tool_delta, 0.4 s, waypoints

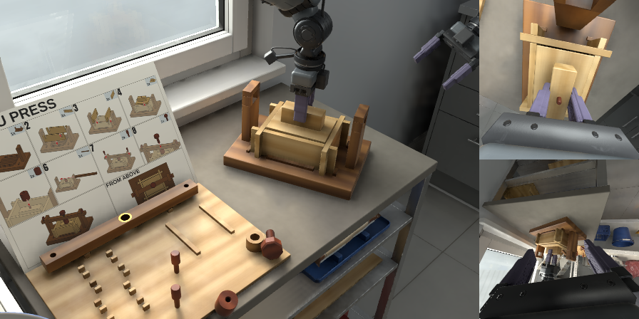R 491 557 1122, -71 66 -22, 52 29 -80, 94. L 161 618 1016, -1 100 1, 41 0 91, 35. Base. Camera 756, 1 60 80, 100 -2 0

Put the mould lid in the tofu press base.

R500500500 L500500519500499500465 B500500500
